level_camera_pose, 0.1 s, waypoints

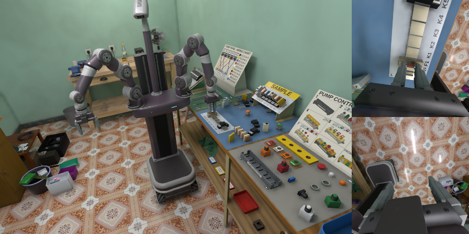R -591 636 1013, 0 100 0, -95 0 -32, 94. L 192 722 1277, 1 100 -2, -95 0 -30, 24. Base. Camera 776, -5 51 86, 99 10 0
R352659503500600500405500468094 L548680569501600498405500470024 B500500500

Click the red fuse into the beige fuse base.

L548679569501600500405500470024 B499500500
